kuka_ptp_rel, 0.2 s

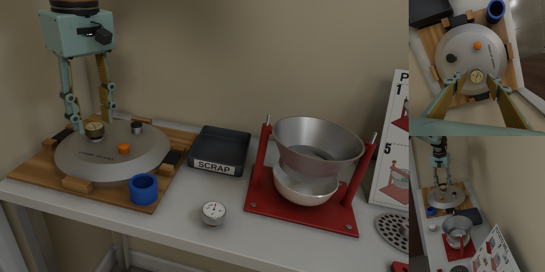R joints 34 57 71 0 53 170, 830 -543 92, 0 0 -100, 40 92 0, 64. Torso joints 144. Camera 421 -17 425, 21 -84 -51, -96 -27 6

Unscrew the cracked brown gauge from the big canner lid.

PTP_REL {A1 0.01, A2 0.69, A3 0.21, A4 0.01, A5 -0.92, A6 -0.02}
